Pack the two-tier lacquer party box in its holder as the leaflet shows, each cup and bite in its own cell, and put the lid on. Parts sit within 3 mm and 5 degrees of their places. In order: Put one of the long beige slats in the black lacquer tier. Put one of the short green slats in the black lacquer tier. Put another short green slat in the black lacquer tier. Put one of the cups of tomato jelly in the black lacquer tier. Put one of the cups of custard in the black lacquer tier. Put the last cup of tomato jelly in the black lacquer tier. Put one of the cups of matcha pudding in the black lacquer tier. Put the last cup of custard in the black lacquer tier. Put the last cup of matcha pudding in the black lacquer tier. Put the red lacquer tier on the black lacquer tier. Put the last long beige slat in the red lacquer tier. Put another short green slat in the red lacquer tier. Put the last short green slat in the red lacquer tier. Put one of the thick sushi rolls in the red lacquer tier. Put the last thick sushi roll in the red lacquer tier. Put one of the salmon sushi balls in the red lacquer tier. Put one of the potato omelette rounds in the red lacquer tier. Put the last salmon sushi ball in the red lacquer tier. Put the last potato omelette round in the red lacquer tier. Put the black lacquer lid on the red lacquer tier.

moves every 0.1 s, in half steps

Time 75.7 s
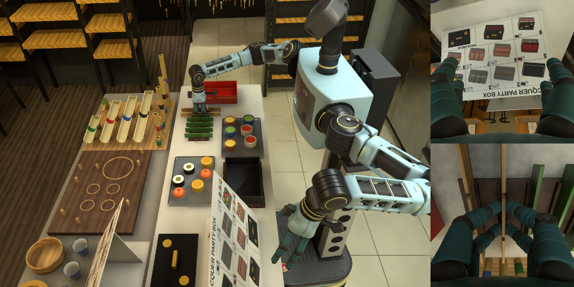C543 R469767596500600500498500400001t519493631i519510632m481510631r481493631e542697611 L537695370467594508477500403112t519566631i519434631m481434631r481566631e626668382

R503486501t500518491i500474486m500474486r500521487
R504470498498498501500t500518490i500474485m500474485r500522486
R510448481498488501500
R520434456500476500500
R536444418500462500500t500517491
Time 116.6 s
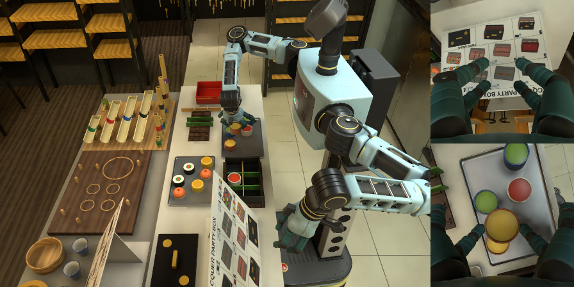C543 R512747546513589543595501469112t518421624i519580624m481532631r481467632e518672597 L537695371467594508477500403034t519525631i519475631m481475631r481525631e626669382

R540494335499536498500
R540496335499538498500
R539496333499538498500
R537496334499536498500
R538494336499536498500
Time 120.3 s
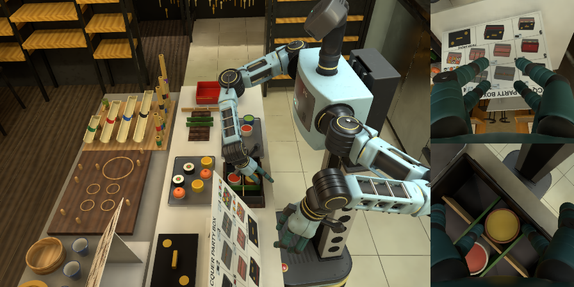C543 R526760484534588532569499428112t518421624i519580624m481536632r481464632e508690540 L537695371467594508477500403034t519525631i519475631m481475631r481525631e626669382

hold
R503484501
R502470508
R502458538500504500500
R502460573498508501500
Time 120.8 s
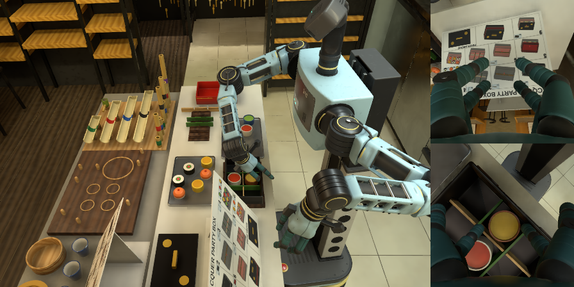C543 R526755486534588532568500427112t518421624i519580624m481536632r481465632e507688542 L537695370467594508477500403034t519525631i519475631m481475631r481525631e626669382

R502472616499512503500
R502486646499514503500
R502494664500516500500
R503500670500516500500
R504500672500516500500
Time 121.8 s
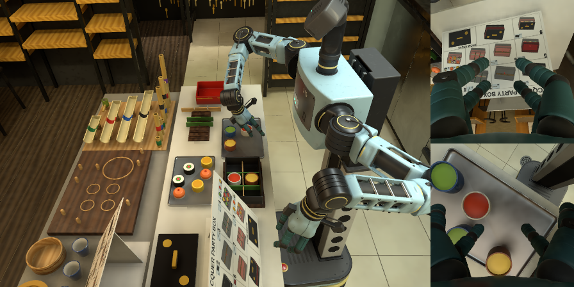C543 R526753551537591521552499414112t518421624i519580624m481536632r481465632e525677605 L537695371467594508477500403034t519525631i519475631m481475631r481525631e626668382

R505516608503510501500e584488566
R503524566503506501500
R502524530
hold
hold
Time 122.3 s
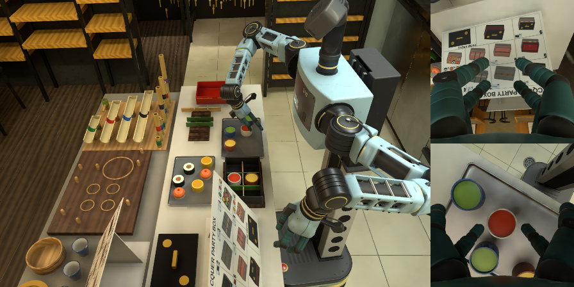C543 R527757562537591520548500413112t518421624i519580624m481536632r481465632e536676614 L537695371467594508477500403034t519525631i519475631m481475631r481525631e626668382

hold
hold
R501504502
R500510500500502500500
R500522500
R500528500
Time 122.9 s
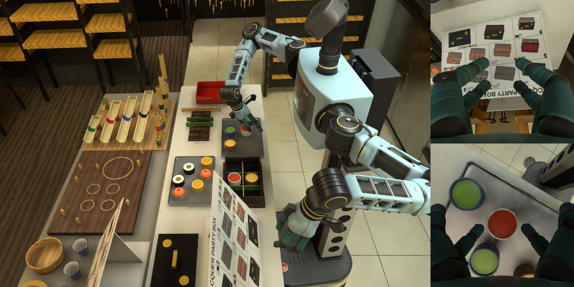C543 R526759562538590520548500412112t518421624i519580624m481536632r481465632e536677613 L537695371467594508477500403034t519525631i519475631m481475631r481525631e626668382

R501528502
R501522502
hold
hold
hold
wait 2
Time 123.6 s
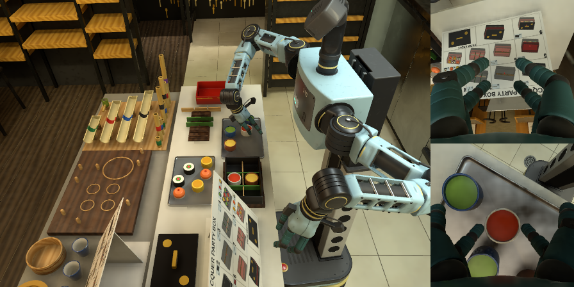C543 R526762562538590520548500412112t518421624i519580624m481536632r481465632e535678613 L537695371467594508477500403034t519525631i519475631m481475631r481525631e626668382

Rm500494500r500506500
hold
Rm500494500r500506500
Rm500494499r500506499
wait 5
R503488501
R503474496500498500500
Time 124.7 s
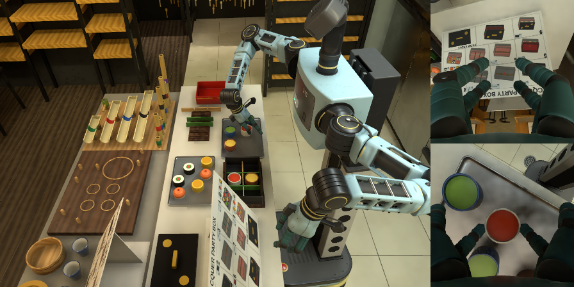C543 R526762562538590520548500412112t518421624i519580624m481533631r481468632e535678613 L537695371467594508477500403034t519525631i519475631m481475631r481525631e626668382

R510460472500496500500
R519452441502492499500
R526452403501488497500
R527454375501484497500e404502415
R523456359501484497500
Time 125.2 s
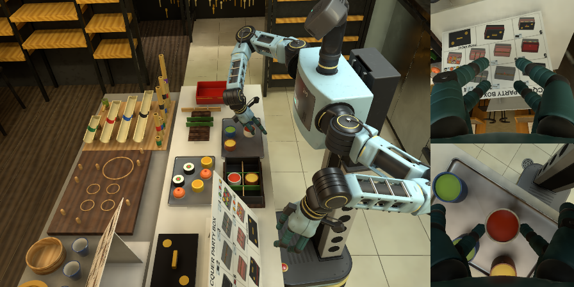C543 R530753549537590523553500415112t518421624i519580624m481533631r481468632e526678606 L537695371467594508477500403034t519525631i519475631m481475631r481525631e626668382

R518458353501484497500
R508458351501484497500
R499458352500484496500
R486458352500484496500
R478466358498486496500
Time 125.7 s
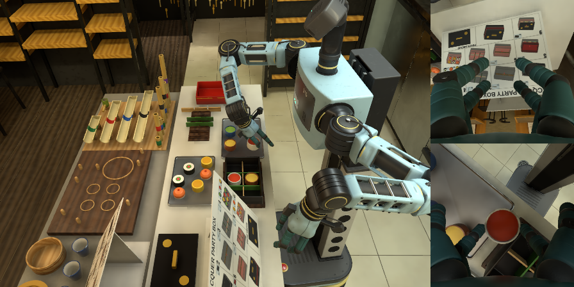C543 R530745518536589530563501422112t518421624i519580624m481533631r481468632e507679576 L537695371467594508477500403034t519525631i519475631m481475631r481525631e626668382

R478502385499486498500
R482540419499488498500
R491560457
R495554482498496501500
R498534496
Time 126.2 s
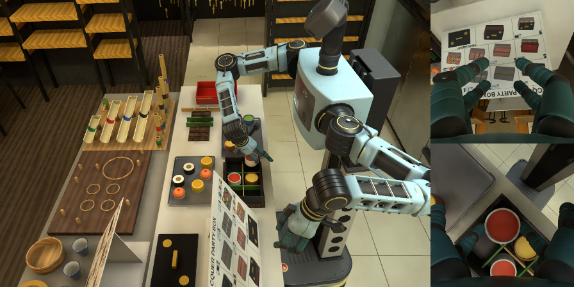C543 R527750501535588533569500427112t518421624i519580624m481533631r481468632e505683558 L537695370467594508477500403034t519525631i519475631m481475631r481525631e626668382

hold
hold
hold
R501500502498500501500
hold
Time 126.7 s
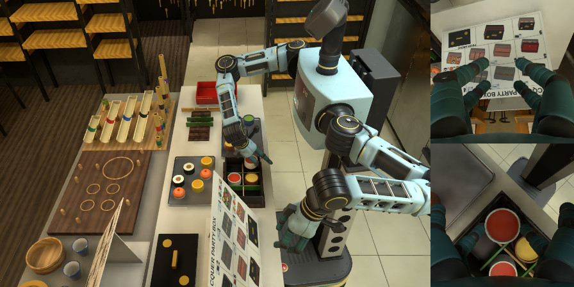C543 R527752501534588532569500428112t518421624i519580624m481533631r481468632e505684557 L537695371467594508477500403034t519525631i519475631m481475631r481525631e626668382

R502502504
R502506504
R502514504
R501522502
R501528502
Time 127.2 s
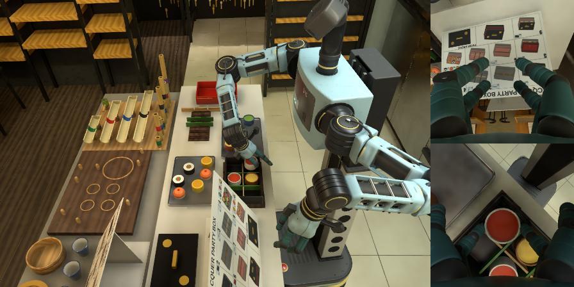C543 R527755501534588532569500428112t518421624i519580624m481533631r481468632e505685557 L537695371467594508477500403034t519525631i519475631m481475631r481525631e626668382

R501528502
R501524502
R501518502
R501512502
hold
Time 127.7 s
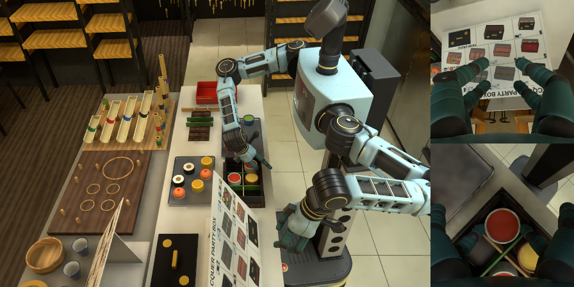C543 R527759501534588532569500428112t518421624i519580624m481533631r481468632e506687557 L537695371467594508477500403034t519525631i519475631m481475631r481525631e626668382

hold
hold
Rm500502500r500496500
Rm500503500r500494500
Rm500504500r500494500
Rm500502500r500497500
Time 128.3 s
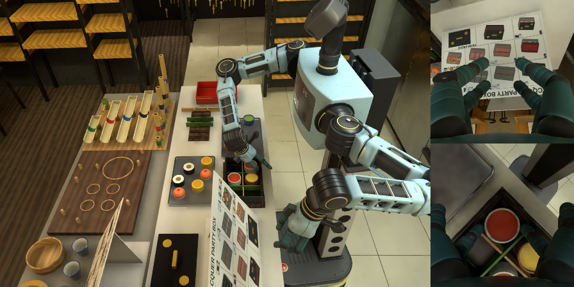C543 R527760501534588532569500428112t518421624i519580624m481535631r481464632e506687557 L537695371467594508477500403034t519525631i519475631m481475631r481525631e626668382

Rm500501500r500499500
Rm500499500r500501500
Rr500502500
Rr500503500
Rr500502500
Rr500500499
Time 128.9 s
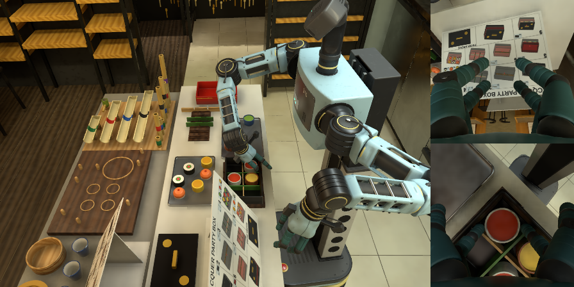C543 R527760501534588532569500428112t518421624i519580624m481535631r481465631e506687557 L537695371467594508477500403034t519525631i519475631m481475631r481525631e626668382

Rr500499500
Rr500499500
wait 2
R501488502m500500499
R503472505
R503446519500504500500m500501500
R504432538498510501500
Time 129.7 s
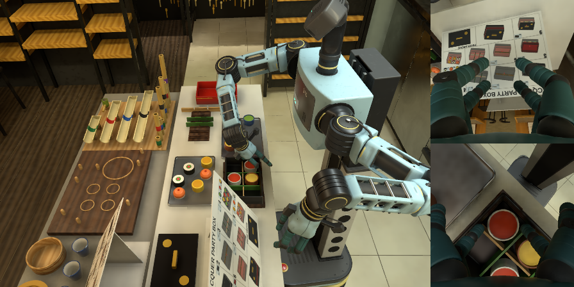C543 R527754503534588532568500427112t518421624i519580624m481536631r481465631e505686558 L537695370467594508477500403034t519525631i519475631m481475631r481525631e626668382

R505446579498518501500
R508474618498524501500
R508496645500526500500
R509506655500528500500
R510508657500528500500
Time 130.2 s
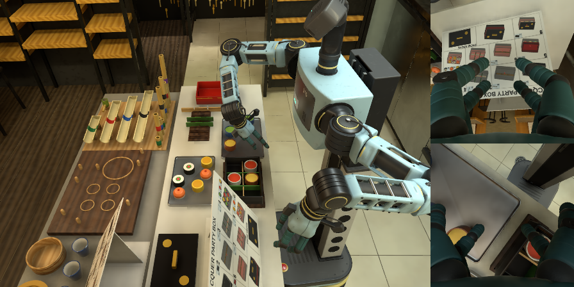C543 R528750527538590524555499416112t518421624i519580624m481536631r481465631e511680584 L537695371467594508477500403034t519525631i519475631m481475631r481525631e626668382

R512508656501528502500
R512508656501528502500
R512510656501528502500
R510510657501528502500
R512510656503526501500
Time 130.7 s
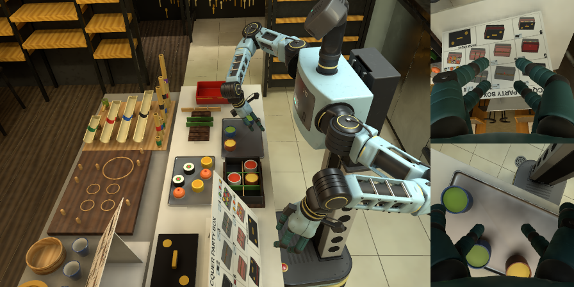C543 R529752559540590514537499407112t518421624i519580624m481536631r481465631e536676613 L537695371467594508477500403034t519525631i519475631m481475631r481525631e626668382

R512510647503524501500
R512512631503522501500
R508520593503518501500
R505528556
R501524524
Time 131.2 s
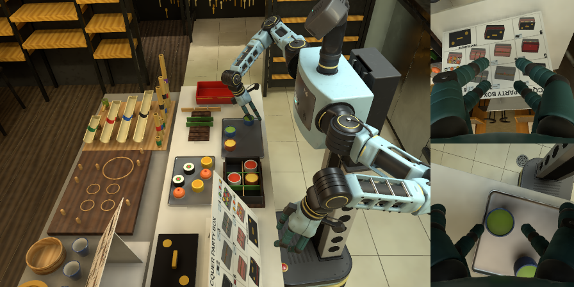C543 R531756580542590509524499403112t518421624i519580624m481536631r481465631e557674623 L537694371466594508477500403034t519525631i519475631m481475631r481525631e626668382

hold
R501504502
hold
hold
hold
hold
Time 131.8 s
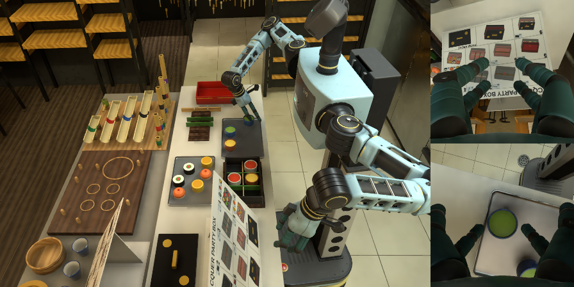C543 R531757580542590510524500403112t518421624i519580624m481536631r481465631e557674622 L537695371467594508477500403034t519525631i519475631m481475631r481525631e626668382

hold
R502500499
hold
hold
R500500500
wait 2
R500504500
R500510500
R500520500
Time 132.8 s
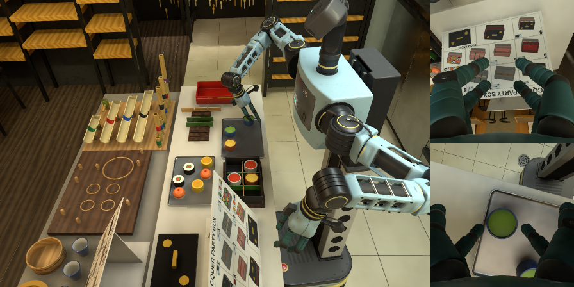C543 R530758580542590510524500403112t518421624i519580624m481536631r481465631e557674622 L537695371467594508477500403034t519525631i519475631m481475631r481525631e626668382

R500528500499502503500
R501526502
R501520502
R503512501500500500500
hold
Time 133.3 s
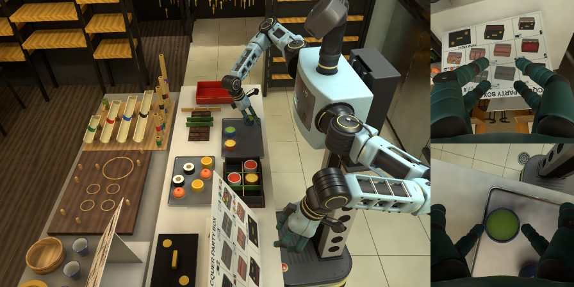C543 R530762580541591510523500403112t518421624i519580624m481536631r481465631e555675622 L537695371467594508477500403034t519525631i519475631m481475631r481525631e626668382

hold
hold
Rm500494500r500506500
hold
hold
Rm500494499r500506499
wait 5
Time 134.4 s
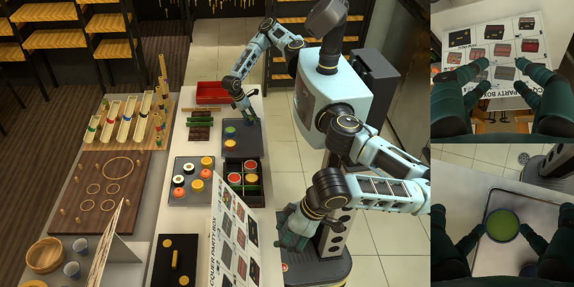C543 R530762580541591510523500403112t518421624i519580624m481533631r481468631e555675622 L537695371467594508477500403034t519525631i519475631m481475631r481525631e626668382

R500484500500496500500
R499470494500490500500
R489456463500468500500
R480450427502442499500e419500475
R469450394502422499500e371500448
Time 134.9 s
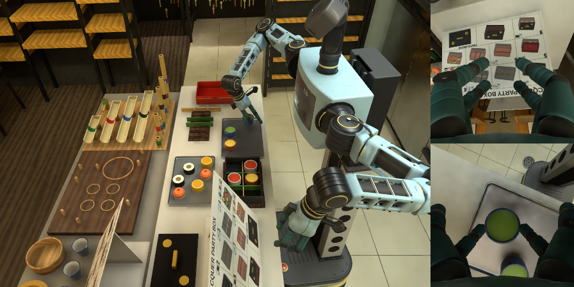C543 R528756573538591518543500410112t518421624i519580624m481533631r481468631e551675621 L537694371466594508477500403034t519525631i519475631m481475631r481525631e626668382

R463454377502410499500e348502421
R463458368501408497500e343498399
R464460366501406497500e354502380
R464460366502406499500e369496366
R464458367502406499500e389492357
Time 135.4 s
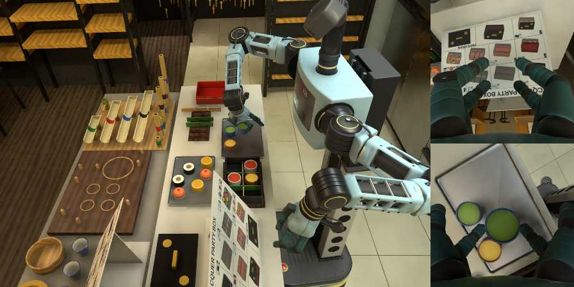C543 R520747546519589540590500456112t518421624i519580624m481533631r481468631e520675600 L537695371467594508477500403034t519525631i519475631m481475631r481525631e626668382

R466460366500406500500e409482351
R464460367500406500500e426462349
R464460367500406500500e446448350
R464462370500406500500e465436356
R464472370500406500500e481446368
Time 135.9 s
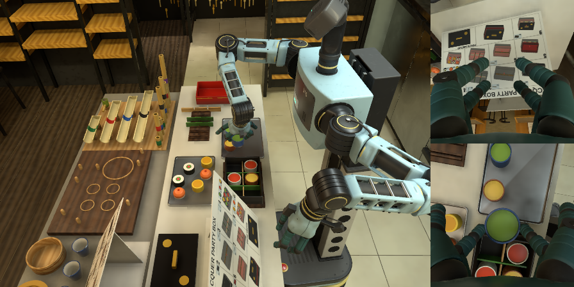C543 R511739519490589545597499522112t518421624i519580624m481533631r481468631e505667568 L537695370467594508477500403034t519525631i519475631m481475631r481525631e626668382

R465492376499408503500
R472534404499416503500
R482574435499428503500
R490584469498452501500
R496570488
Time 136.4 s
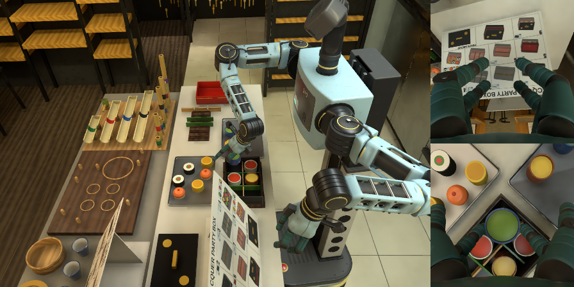C543 R506748502468588536574499568112t518421624i519580624m481533631r481468631e504667549 L537695371467594508477500403034t519525631i519475631m481475631r481525631e626668382

R500542500
hold
hold
hold
hold
hold
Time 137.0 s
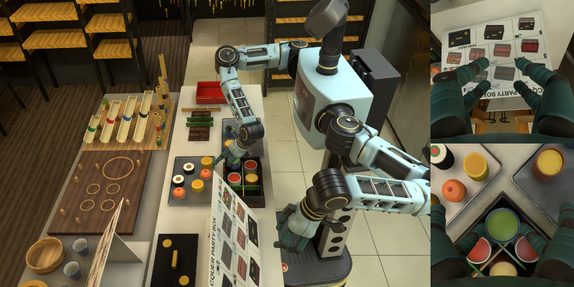C543 R506752502468588534573500569112t518421624i519580624m481533631r481468631e504670549 L537695371467594508477500403034t519525631i519475631m481475631r481525631e626668382

hold
R500498504
hold
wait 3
R503504501
R504508500
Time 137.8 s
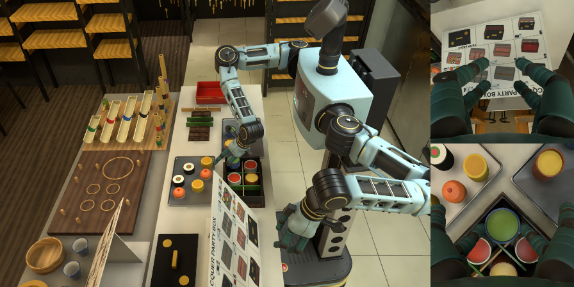C543 R506752502468588534573500569112t518421624i519580624m481533631r481468631e504670549 L537695371467594508477500403034t519525631i519475631m481475631r481525631e626668382

R504518500
R504526500
R504530503
R504528503
R501520502
